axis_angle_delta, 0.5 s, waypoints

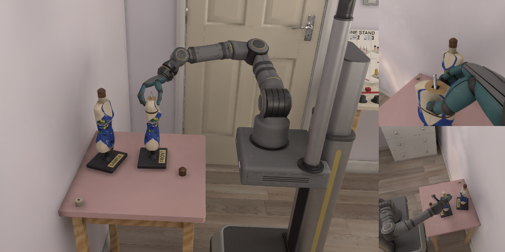R 508 7 989, -5 71 -70, 100 10 2, 34, tips 13 13 104, 20 60 105, 5 61 105. Base. Camera 343 1286 1627, 1 -87 -50, -100 -3 3

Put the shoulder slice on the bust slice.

position: 0.0 0.0 -0.6; rotation: -0.84 0.55 -0.06 0.1; gripper: 2.0; thumb: 0.1 0.6 -0.1; index: 0.0 -0.3 -0.1; middle: 0.0 -0.3 -0.1
base: 0.0 0.0 0.0
